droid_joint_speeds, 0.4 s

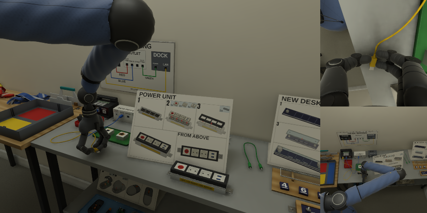R joints 88 71 -122 127 -62 -21 155, 471 -427 21, 1 0 -100, 97 -24 1, 8, tips 0 -16 158, 15 14 159, -15 15 160. Torso joints 795. Base. Camera -194 -1066 593, 84 39 -38, 42 -91 0

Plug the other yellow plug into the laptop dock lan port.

[0.22, -0.02, 0.01, 0.05, -0.15, 0.12, -0.27, 1.00, 0.000, 0.026, -0.015, 0.000, -0.023, -0.011, 0.000, -0.022, -0.011, -0.001, 0.000, 0.000, 0.000]
